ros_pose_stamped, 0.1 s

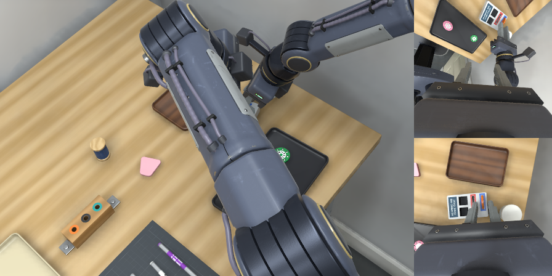R 633 -237 54, 49 9 -86, 17 -99 0, 24. L 548 -118 255, -15 -44 -89, 56 -78 29, 53. Camera 240 301 922, 39 -39 -84, -80 -59 -9
right_pose: {position: {x: 0.6331, y: -0.2374, z: 0.0540}, orientation: {x: -0.962, y: -0.082, z: -0.259, w: 0.024}}
right_gripper: {position: 0.0237}
left_pose: {position: {x: 0.5477, y: -0.1184, z: 0.2547}, orientation: {x: 0.933, y: 0.269, z: -0.137, w: 0.196}}
left_gripper: {position: 0.0525}

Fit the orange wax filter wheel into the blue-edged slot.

right_pose: {position: {x: 0.6179, y: -0.2396, z: 0.0867}, orientation: {x: -0.962, y: -0.082, z: -0.259, w: 0.023}}
left_pose: {position: {x: 0.5476, y: -0.1183, z: 0.2546}, orientation: {x: 0.933, y: 0.269, z: -0.136, w: 0.197}}
